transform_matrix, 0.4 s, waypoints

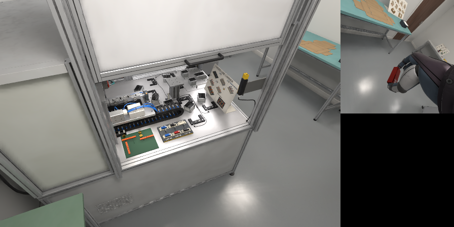R 289 -500 232, 1 0 -100, 33 -94 1, 25, tips 13 13 104, 13 63 105, 6 38 53, -8 36 47, -18 35 43. Base. Camera -2359 -1992 1252, 43 58 -69, 81 -59 0
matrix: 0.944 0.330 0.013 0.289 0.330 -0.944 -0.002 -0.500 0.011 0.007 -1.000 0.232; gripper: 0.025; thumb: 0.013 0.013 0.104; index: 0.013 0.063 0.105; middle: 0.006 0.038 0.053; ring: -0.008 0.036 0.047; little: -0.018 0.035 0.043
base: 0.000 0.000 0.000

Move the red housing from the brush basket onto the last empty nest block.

matrix: 0.944 0.330 0.004 0.289 0.330 -0.944 -0.009 -0.501 0.001 0.010 -1.000 0.232; gripper: 0.010; thumb: 0.014 0.028 0.102; index: 0.014 0.049 0.102; ring: -0.009 0.034 0.048; little: -0.017 0.033 0.044
base: 0.026 -0.102 -0.106
